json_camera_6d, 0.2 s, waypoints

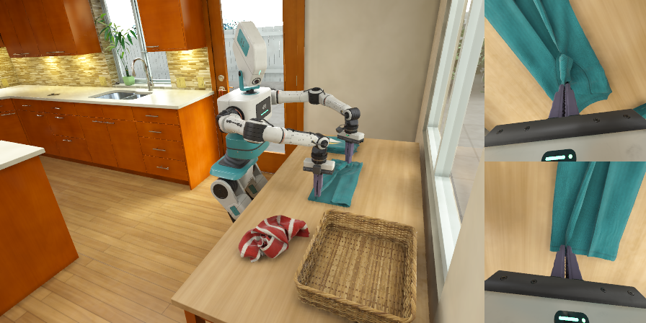R 349 148 1380, 7 90 42, 89 13 -43, 3. L 573 -5 1611, 7 90 42, -60 -30 74, 2. Base. Camera 1558, -8 -90 -42
{"right": {"position": [0.349, 0.148, 1.380], "rotation": [0.447, -0.405, 0.797, 0.892, 0.132, -0.433], "gripper": 0.003}, "left": {"position": [0.573, -0.005, 1.611], "rotation": [-0.794, 0.308, -0.524, -0.603, -0.296, 0.741], "gripper": 0.002}, "base": [0.000, 0.000, 0.000]}

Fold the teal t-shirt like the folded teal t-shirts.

{"right": {"position": [0.352, 0.154, 1.382], "rotation": [0.447, -0.405, 0.798, 0.892, 0.131, -0.433], "gripper": 0.003}, "left": {"position": [0.579, 0.013, 1.617], "rotation": [-0.805, 0.303, -0.511, -0.589, -0.302, 0.750], "gripper": 0.000}, "base": [0.000, 0.000, 0.000]}
